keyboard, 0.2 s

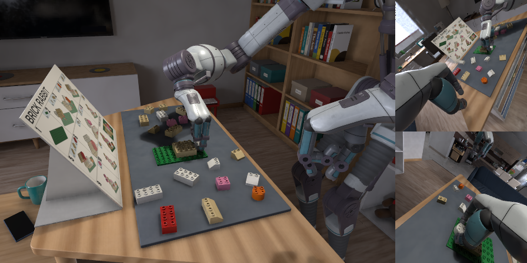R 7 429 741, 1 100 -3, 35 -3 -94, 14, tips 23 33 153, 23 79 155, 9 56 78. L 235 292 407, 0 100 0, 97 0 -23, 3, tips 21 -41 153, 24 -75 155, 8 -54 93. Camera 471, 0 47 88, 100 -1 0

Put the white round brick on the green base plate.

R> f1 w1 x14
